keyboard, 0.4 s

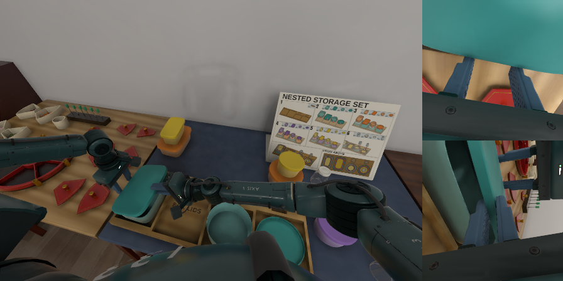R -180 501 303, -90 36 25, -35 -93 10, 11. L -311 535 340, 0 100 0, -26 0 -96, 44. Base. Head 15 43. Camera 594, 0 68 73, 100 0 0

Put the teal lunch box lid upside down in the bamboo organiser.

R> a1 r14 j1 x11 L> a9 r9 w2
